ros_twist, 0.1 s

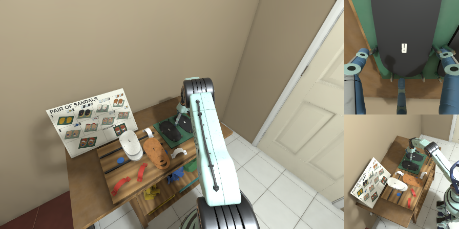R 440 -523 46, 20 -11 -97, 76 64 9, 119, tips 0 -83 146, 73 45 144, -29 17 147. Base. Camera 24 142 737, 46 -61 -65, -80 -60 0

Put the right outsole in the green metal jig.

twist: {linear: {x: -0.002, y: 0.005, z: 0.121}, angular: {x: 0.00, y: 0.00, z: 0.00}}
gripper: {position: 0.112}
thumb: {thumb_x: 0.000, thumb_y: 0.000, thumb_z: 0.000}
index: {index_x: 0.000, index_y: 0.000, index_z: 0.000}
middle: {middle_x: 0.000, middle_y: 0.000, middle_z: 0.000}
cmd_vel: {linear: {x: 0.000, y: 0.000}, angular: {z: 0.00}}
